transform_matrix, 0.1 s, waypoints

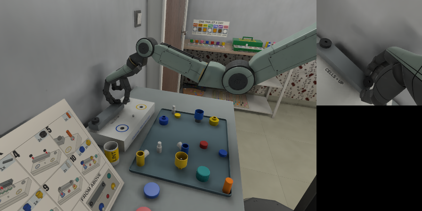R 838 -131 904, 0 0 -100, 100 -5 0, 38, tips 19 27 148, 30 85 150, 8 85 150, -13 48 79. Base. Camera 581 572 1291, 10 -87 -49, -99 -13 4
matrix: 0.047 0.999 0.001 0.838 0.999 -0.047 -0.003 -0.131 -0.003 0.001 -1.000 0.904; gripper: 0.038; thumb: 0.019 0.027 0.148; index: 0.030 0.085 0.150; middle: 0.008 0.085 0.150; ring: -0.013 0.048 0.079
base: 0.000 0.000 0.000

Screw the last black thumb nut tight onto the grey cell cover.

matrix: 0.050 0.999 0.000 0.837 0.999 -0.050 0.000 -0.131 0.000 0.000 -1.000 0.904; gripper: 0.037; thumb: 0.019 0.028 0.148; index: 0.030 0.084 0.150; middle: 0.008 0.083 0.150; ring: -0.013 0.049 0.078
base: 0.000 0.000 0.001
